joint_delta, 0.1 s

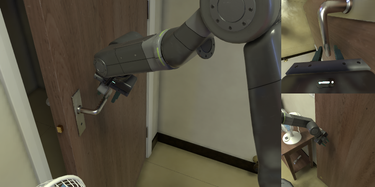R joints 62 37 81 -3 34 69, 290 -587 1006, 20 -43 -88, 72 -54 43, 38. Torso joints 461. Camera 434 118 1544, -27 -75 -60, -94 34 -1

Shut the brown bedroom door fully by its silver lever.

R500506498500495501500
